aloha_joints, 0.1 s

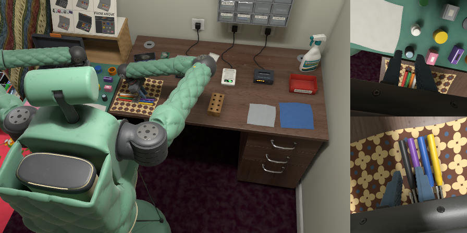R joints 80 18 -110 96 74 -93 -7, 690 -8 193, 0 -42 -91, -100 0 0, 23. L joints 88 62 -103 123 80 -78 -27, 624 290 334, 0 0 -100, 100 0 0, 23. Torso joints 698. Base. Camera -483 -491 1673, 57 15 -81, 19 -98 -5
[1.528, 1.079, -1.799, 2.150, 1.399, -1.359, -0.474, 0.21, 1.399, 0.314, -1.916, 1.684, 1.289, -1.630, -0.114, 0.21, 0.698, 0.000, 0.000, 0.000]

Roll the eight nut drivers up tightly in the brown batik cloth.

[1.528, 1.079, -1.799, 2.150, 1.399, -1.359, -0.474, 0.21, 1.403, 0.315, -1.913, 1.687, 1.291, -1.634, -0.114, 0.21, 0.698, 0.000, 0.000, 0.000]
